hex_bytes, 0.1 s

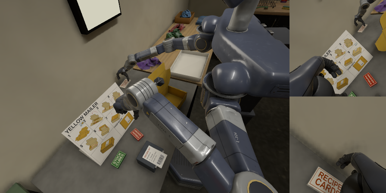R -255 761 952, 0 100 0, -92 0 40, 82, tips 15 -1 124, 24 95 125, 6 96 125, -10 40 66, -22 39 60. L -97 463 346, 0 100 0, 69 0 -72, 43, tips 15 -18 125, 23 -76 126, 6 -76 125, -10 -40 67, -22 -40 59. Base. Camera 834, -6 72 69, 100 8 0

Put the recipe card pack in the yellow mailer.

80080080080080080025C8008008008008008008008008008008008008008008008008008008008008008AE800800800800800800800800800800800800800800800800800800
